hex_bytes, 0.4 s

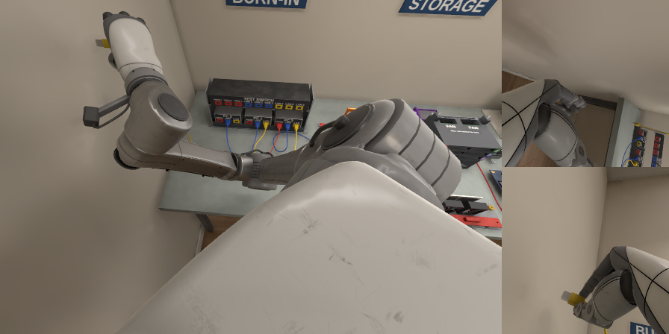R -266 223 421, -59 40 70, 6 -85 53, 2, tips 16 37 134, 17 62 136, 7 48 67, -11 47 60. L -267 700 -127, 40 -15 90, 56 -74 -38, 104, tips 9 10 133, 25 -112 135, 6 -113 135, -11 -113 131. Base. Head -47 59. Camera 751, 0 85 52, 100 0 0

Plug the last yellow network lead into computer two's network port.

800800800800800800FFF800800800800800800800800800800800800800800800800800800000800800800800800800800800800800800800800800800800800
